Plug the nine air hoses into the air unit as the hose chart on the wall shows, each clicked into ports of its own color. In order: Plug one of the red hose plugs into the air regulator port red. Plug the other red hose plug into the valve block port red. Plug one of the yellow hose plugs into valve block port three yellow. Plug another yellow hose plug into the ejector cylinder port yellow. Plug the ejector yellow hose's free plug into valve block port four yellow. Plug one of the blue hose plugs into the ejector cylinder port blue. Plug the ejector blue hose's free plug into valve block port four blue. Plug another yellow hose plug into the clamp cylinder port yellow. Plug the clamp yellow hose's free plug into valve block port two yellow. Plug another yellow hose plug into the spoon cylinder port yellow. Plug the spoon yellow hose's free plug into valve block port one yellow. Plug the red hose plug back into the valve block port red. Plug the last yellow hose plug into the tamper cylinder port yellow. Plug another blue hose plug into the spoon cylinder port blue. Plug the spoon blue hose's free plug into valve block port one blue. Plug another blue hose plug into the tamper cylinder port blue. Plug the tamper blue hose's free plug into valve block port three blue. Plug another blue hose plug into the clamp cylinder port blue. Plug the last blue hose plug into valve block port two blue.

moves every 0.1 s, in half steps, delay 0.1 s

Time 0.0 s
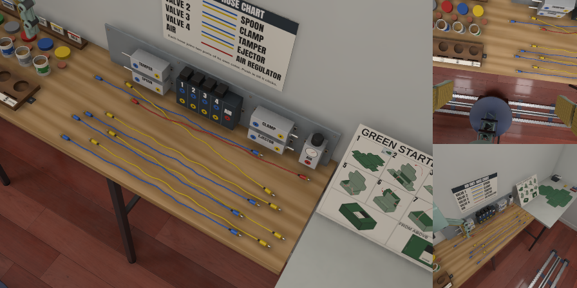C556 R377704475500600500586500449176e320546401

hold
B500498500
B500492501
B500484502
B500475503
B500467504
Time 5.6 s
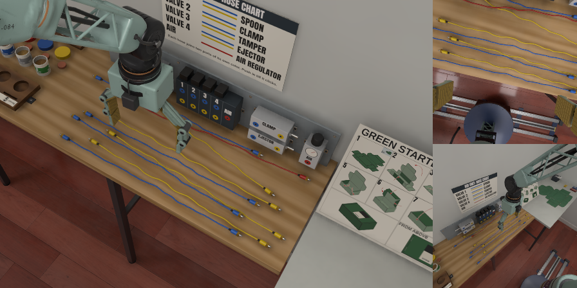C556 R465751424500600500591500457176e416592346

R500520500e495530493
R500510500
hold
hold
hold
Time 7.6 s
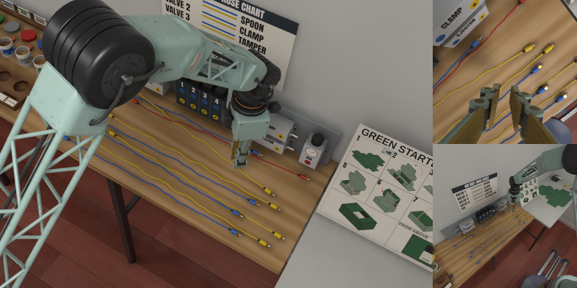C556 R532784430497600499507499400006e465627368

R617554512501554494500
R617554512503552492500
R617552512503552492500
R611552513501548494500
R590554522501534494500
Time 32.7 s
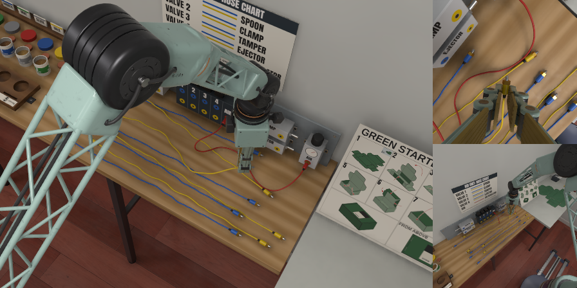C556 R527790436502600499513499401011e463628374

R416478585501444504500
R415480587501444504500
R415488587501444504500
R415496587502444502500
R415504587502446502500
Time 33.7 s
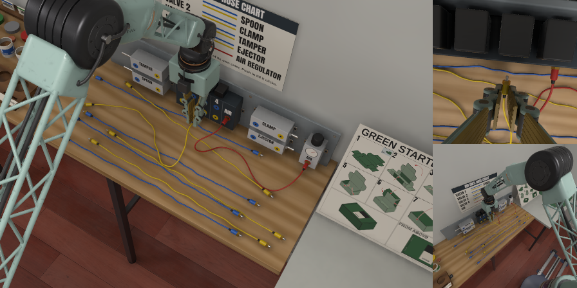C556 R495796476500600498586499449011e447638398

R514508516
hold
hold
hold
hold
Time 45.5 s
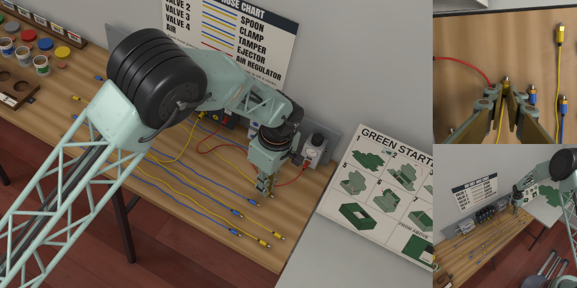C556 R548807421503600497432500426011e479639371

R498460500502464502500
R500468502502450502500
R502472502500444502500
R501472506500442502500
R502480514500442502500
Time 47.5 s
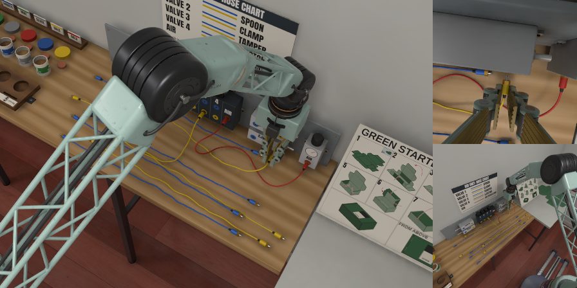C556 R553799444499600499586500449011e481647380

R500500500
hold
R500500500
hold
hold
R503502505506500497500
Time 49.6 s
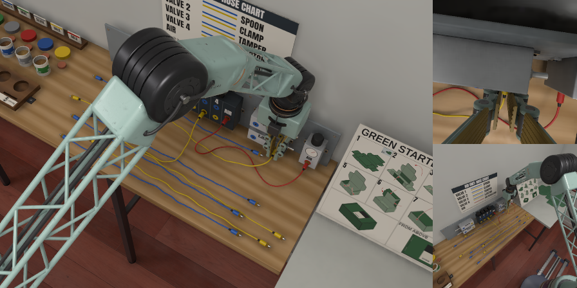C556 R556799448504600506586500449011e480646379

R500500500
hold
hold
hold
R500500500500500500511
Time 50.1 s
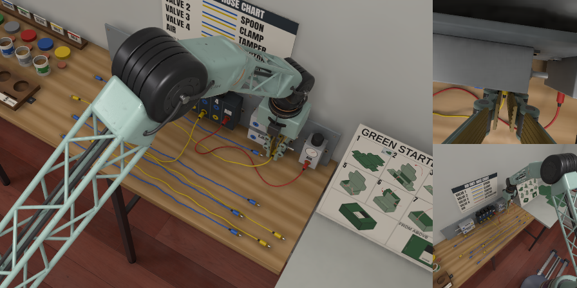C556 R556799448504600506586500449011e480646379

hold
hold
hold
hold
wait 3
R493484489
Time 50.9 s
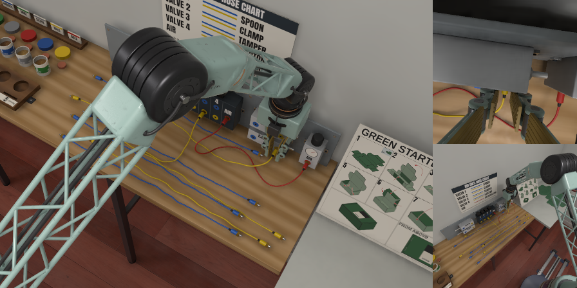C556 R556799448504600506586500449022e480646379

R481466479500498500500
R452454485500492500500
R423462502498488502478
R401468533496484501500
R391470556496480501500
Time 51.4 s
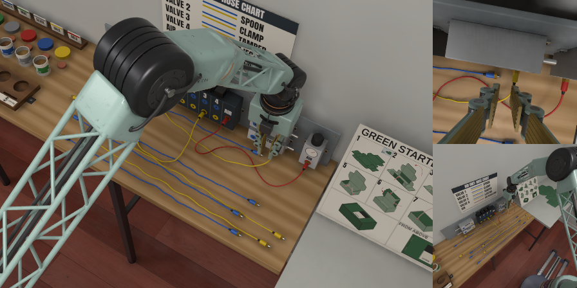C556 R544790446504600507589500454021e469635376

R383478571495478503500
R383488573495478503500
R383494573497478504500
R383500573497478504500
R383504571497480504500
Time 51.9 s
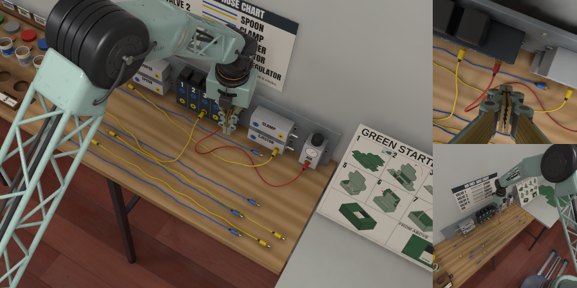C556 R514786464503600504596499472000e452631386

R383510573497480504500
R383516573499480504500
R385524571499478504500
R388530569499478504500
R385530571499480504500
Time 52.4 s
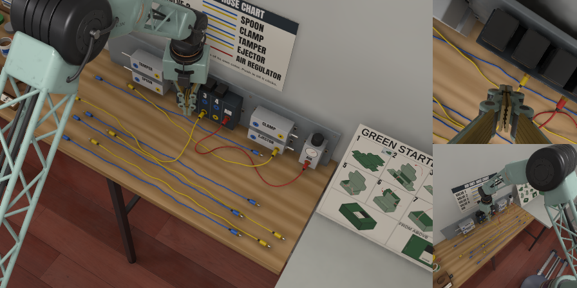C556 R483790483502600502600499491000e437634399

R385528571500480502500
R387530571500478502500
R388532569500478502500
R394532570499480504500
R420538566502486502500
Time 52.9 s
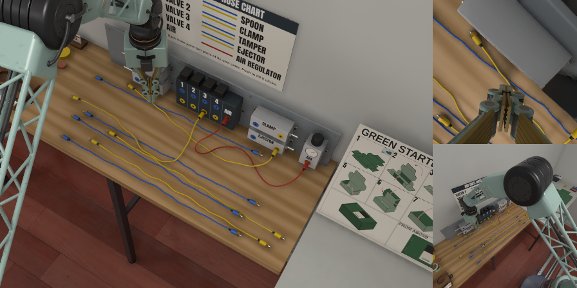C556 R453798501501600499599499510000e422643414

R456544559502492502500
R483544536
R496540516
R502524502
hold
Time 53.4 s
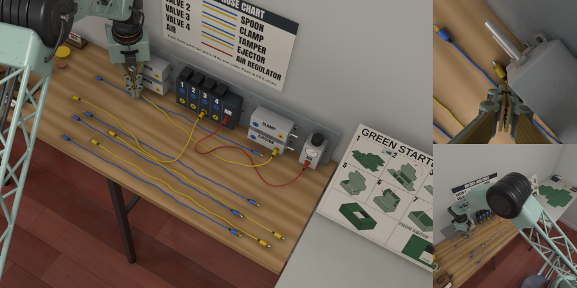C556 R444808511501600498599500516000e419652422

hold
hold
R497504490
R489504476
R479504461
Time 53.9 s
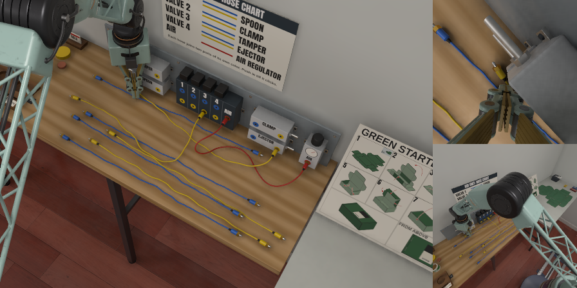C556 R444808510500600500599500516000e419649420

R474504454
R476504456
R482504467
R490504483
R497502492498500502522
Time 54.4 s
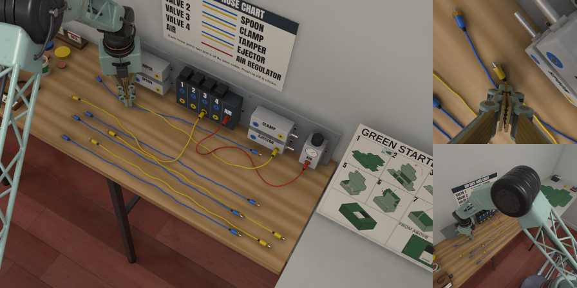C556 R439808501501600501599499516000e416643416

R498490498
R498478498498494502500
R497474504498476500500
R497480506500458500500
R493486509500450500500
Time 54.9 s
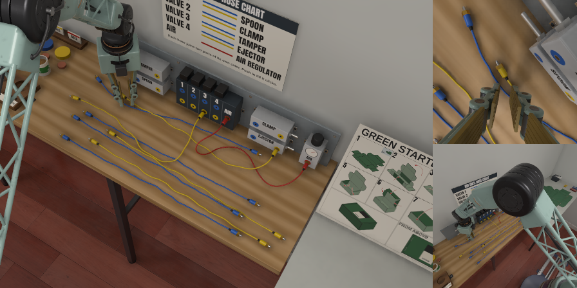C556 R438804501500600500596500527022e416641415

R492486511500448500500
R490490515500448500500
R488492513500448500500
R488494513500448500500
R488492513500448500500
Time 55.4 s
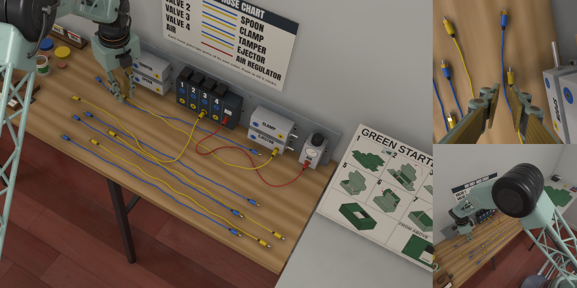C556 R435801504500600500573500569022e414642415

R490492513500450500500
R490494513500454500500
R493498509500472500500
hold
hold
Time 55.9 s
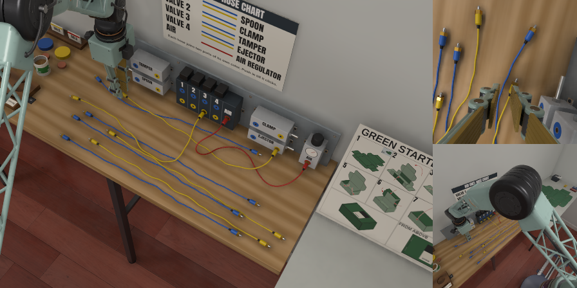C556 R433800507500600500543500590022e412642416

hold
R507500505500514500500
R515500510500526500500
R516500512500534500500
R515500510500534500500
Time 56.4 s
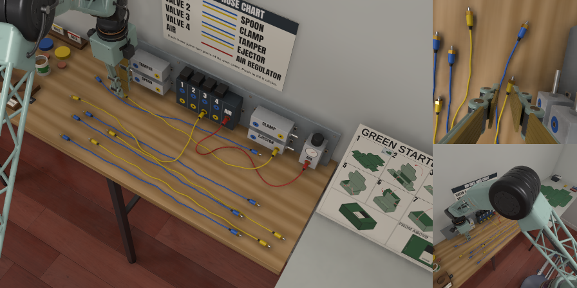C556 R435799508500600500557500582022e414644417

R509500505500522500500
hold
hold
hold
R500520502
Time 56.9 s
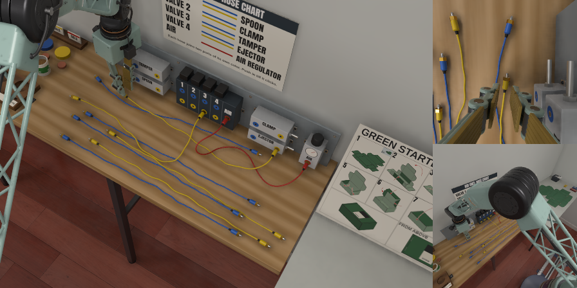C556 R436800509500600500565500576022e414644417

R500536502500502500500
R500542502
R500528500
R500516500
hold
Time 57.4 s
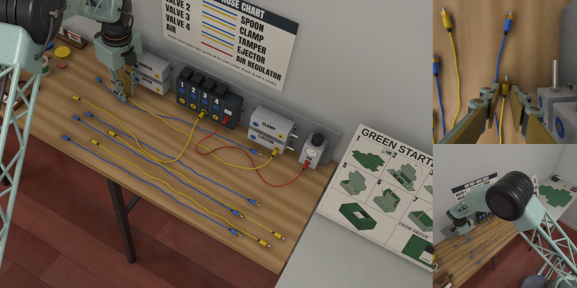C556 R436807509500600499565500576022e415648421

hold
R500502500502500500478
hold
hold
hold
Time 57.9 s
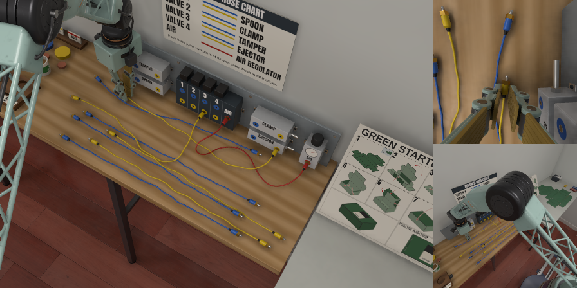C556 R436807509500600500565500576011e415648420

hold
hold
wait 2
R500480500500504500500
R505460497500510500500
R529448480500524500500
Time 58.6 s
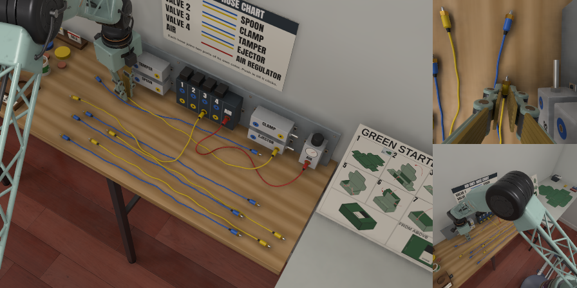C556 R436805509500600501567500574011e415646418

R560456462498538500500
R587466441498548502500
R600472433498554502500
R607476428498558502500
R607476428498556500500
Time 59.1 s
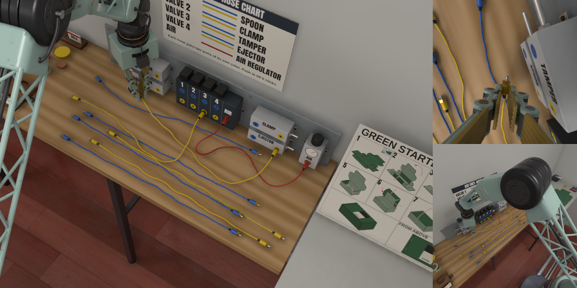C556 R456795497499600501591500542011e427637407

R607478428496556497500
R607478428496556497500
R607478428496556497500
R607478428498556498500
R606482430498556498500
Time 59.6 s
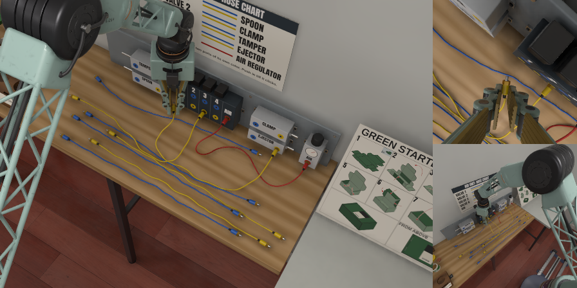C556 R484789477499600501600501491011e441631394

R601494437496556497500
R577528470496548497500
R550558507496538497500
R528560528496522497500
R516534528499508496500
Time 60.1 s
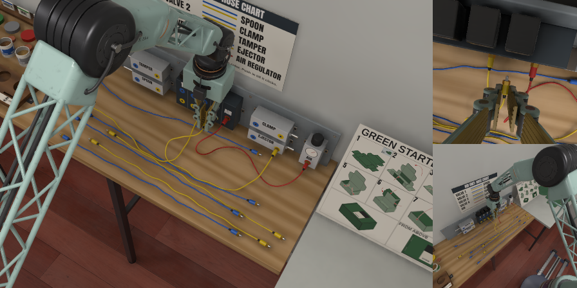C556 R504795469498600499587501450011e453638394

R507510519
R501504510
hold
hold
hold
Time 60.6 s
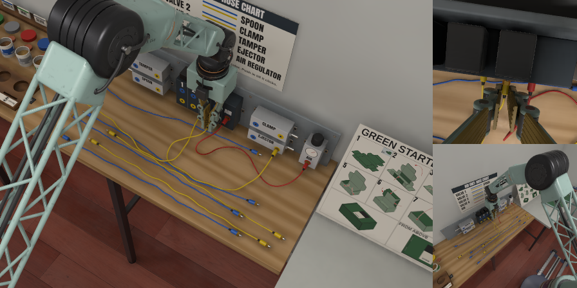C556 R506797472500600500586500449011e453640396

hold
hold
hold
hold
hold
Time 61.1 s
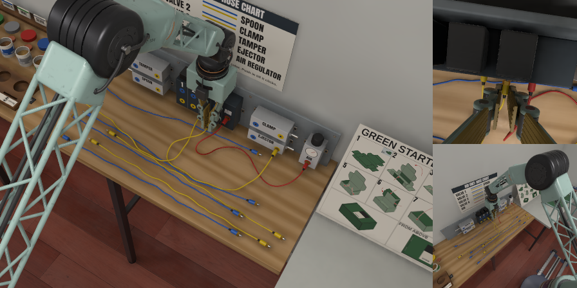C556 R506797472500600500586500449011e453640396

R501500506
R505500511
R507500511
R507500509
R507500511
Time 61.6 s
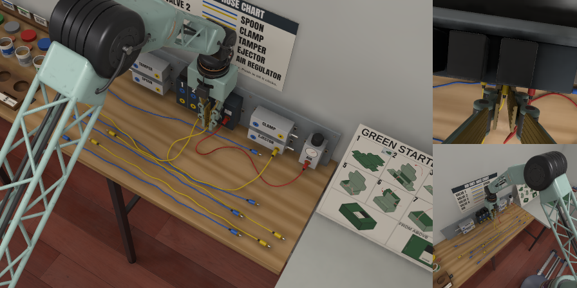C556 R507797474500600499586500449011e454641397

R506500513
R508500515
R508500517
R510500517504500499500
R510500517
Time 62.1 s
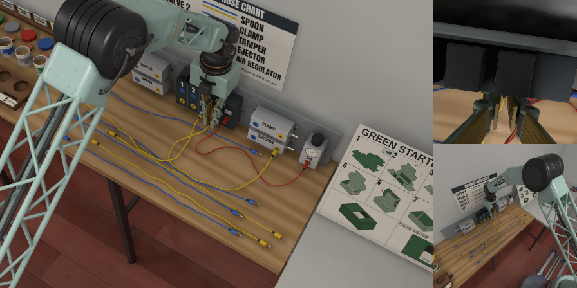C556 R508797476499600498586500449011e455643399

R506500513
hold
R503500506
R500500502
R498500500
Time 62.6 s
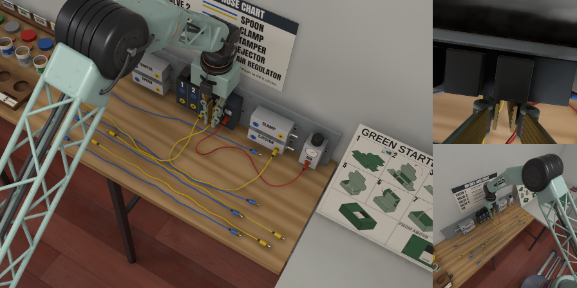C556 R508797477500600500586500449011e455643398

hold
R498498500
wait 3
R500498502500500500510
R500498502500500500508
hold
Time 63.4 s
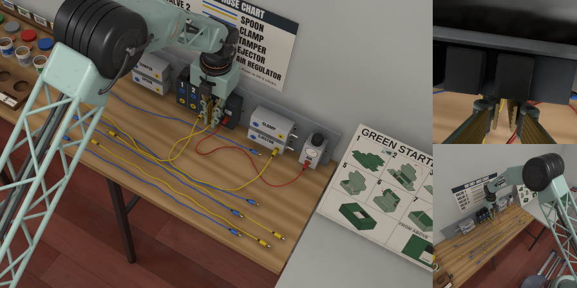C556 R508797477500600500586500449012e455643398

R500500500
hold
hold
hold
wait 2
R495482491
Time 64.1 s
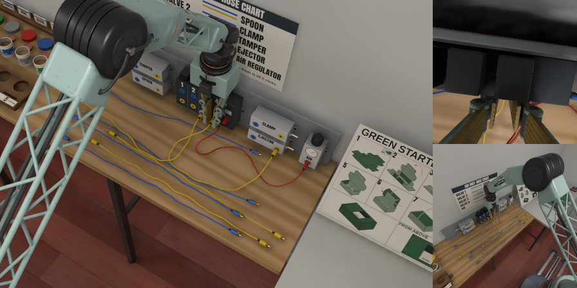C556 R508797477500600500586500449019e455643398

R493464481500502500500
R495446461500518500500
R510448445500534500481
R545466437500546502500
R581486440500552502500
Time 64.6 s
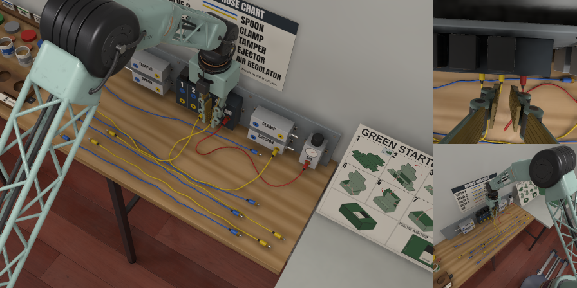C556 R509787468501600501576500436014e453633388

R602502445497554504500
R600506451498554502500
R578536472498554500500
R551574495498552498500
R527592512498534498500
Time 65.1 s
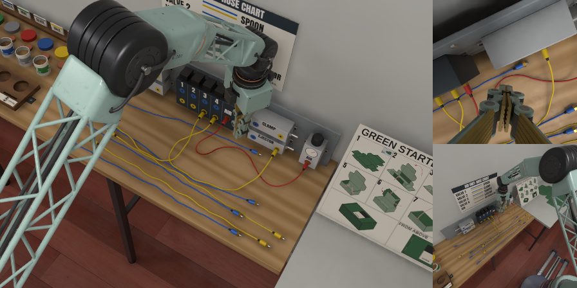C556 R531791457498600501536501407000e468641386

R514584514499514496500
R507564509
R501544504
R500522502
hold
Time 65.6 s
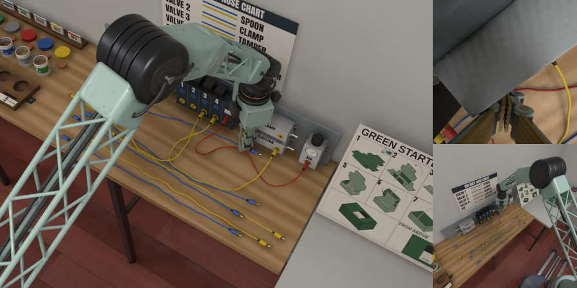C556 R534808459500600499526500403000e472650391

hold
hold
R493504491
R487504480
R478504467
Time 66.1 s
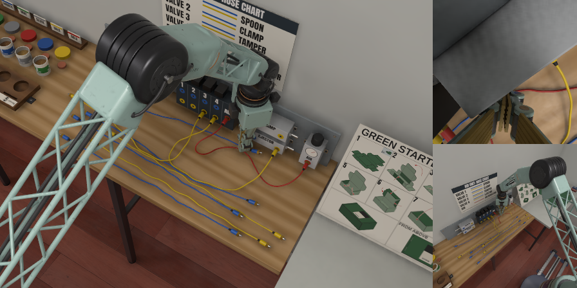C556 R533808458501600500526500403000e471648390

R477504461
R477504463
R482504471
R490504483
R497502494498500502522
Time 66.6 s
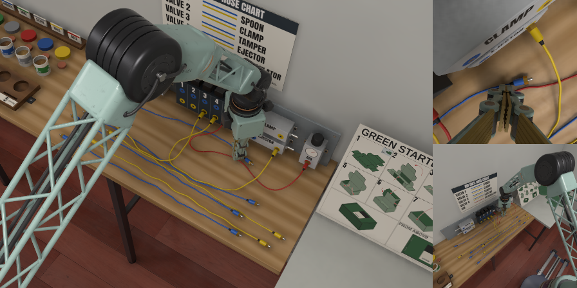C556 R529808450501600501526501404000e469642386

R500490500498502502500
R500478500498508502500
R502474498500526502500
R506480497500544500500
R509486495500552500500
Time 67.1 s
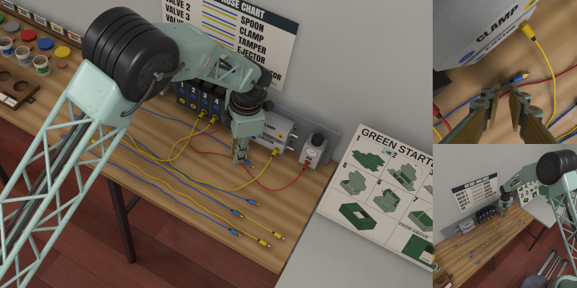C556 R529804449500600500513500401022e468640384

R511488495500554500500
R513490494500554500500
R513492492500554502500
R514494490500554500500
R515496490500554500500
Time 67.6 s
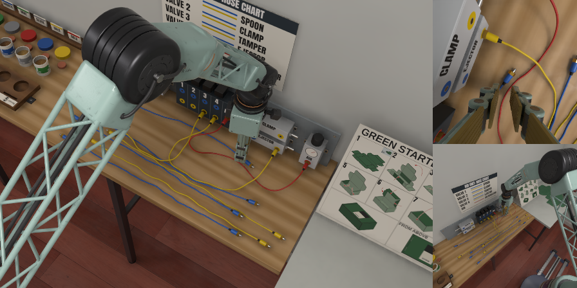C556 R532801447500600500464500407022e470640382

R513494492500552500500
R513494492500548500500
R509496495500530500500
hold
hold
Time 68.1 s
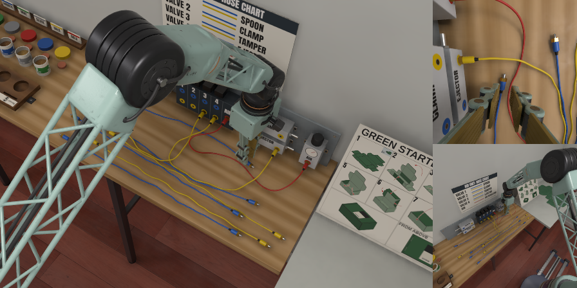C556 R535800445500600501431500427022e471640381

hold
R501518506500500500500
R503536510500502500500
R503542510
R499528504
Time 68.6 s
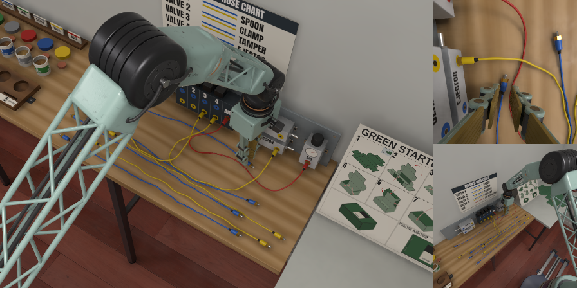C556 R535805447499600500431500428022e473643384

R500514500
hold
hold
hold
R500502500500500500478
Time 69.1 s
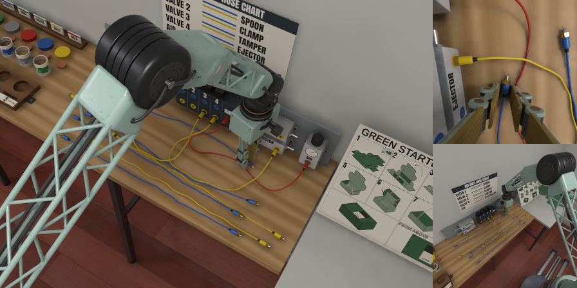C556 R535807447500600500431500428022e473644384

hold
hold
hold
hold
hold
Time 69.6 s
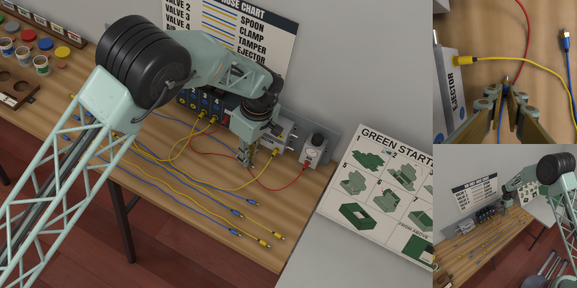C556 R535807447500600500431500428011e473644384

R500486500500494500500
R500472500500486500500
R500466500500470500500
R500472500500454500500
R500476500498448500500
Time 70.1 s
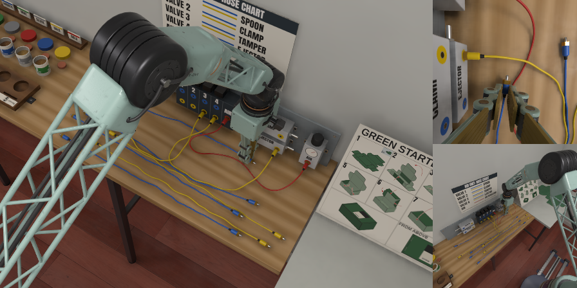C556 R535802447500600500448500415011e471641382

R500474500500448500500
R500474500500448500500
R500474500500446500500
R500476500498448500500
R498478500498448502500
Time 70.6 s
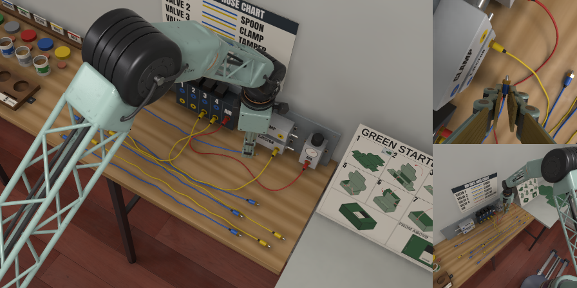C556 R535795447501600500494500400011e469638381

R494480501500446502500
R487482504500446500500
R481486505500448500500
R481490505500448500500
R489502507500448500500
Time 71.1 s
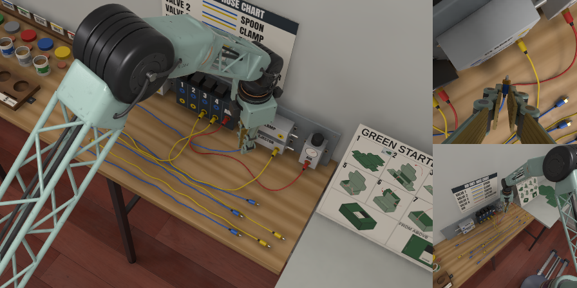C556 R532790448500600500542500409011e466635380

R499514508500448502500
R507522511500446502500
R509524511500448500500
R508522513502452498500
R508522515502458498500
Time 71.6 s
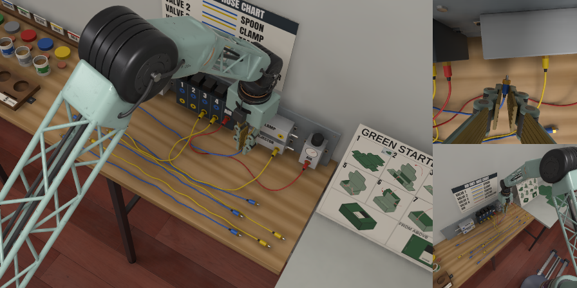C556 R533795451500600500579500439011e468639383

R511520522500474500500
R513516524500492500500
R510508517
hold
hold
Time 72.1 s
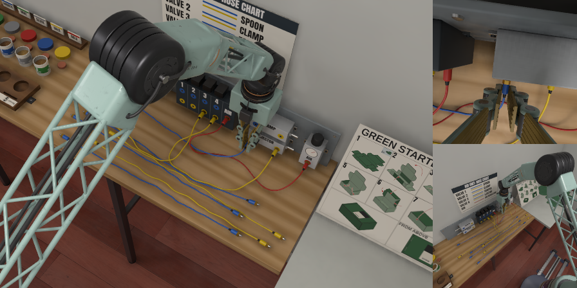C556 R535799455499600500586500449011e471644386

hold
hold
R503500505
R507500509500498500500
R507502509
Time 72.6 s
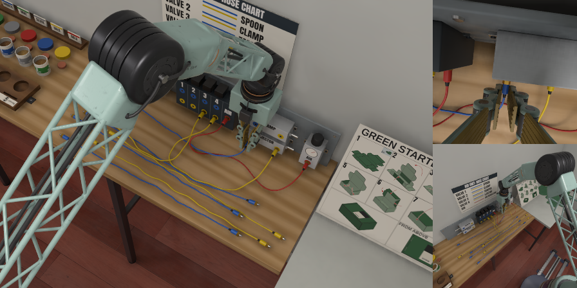C556 R536799456500600500586500449011e471644386

R507500509
R507500511
R506500513
R508498515
R510500515
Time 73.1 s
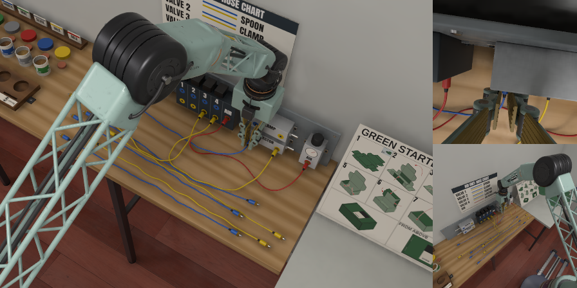C556 R537799458499600499586500449011e472646388

R510500517
R512500518
R508500513
R507500511
R503500506
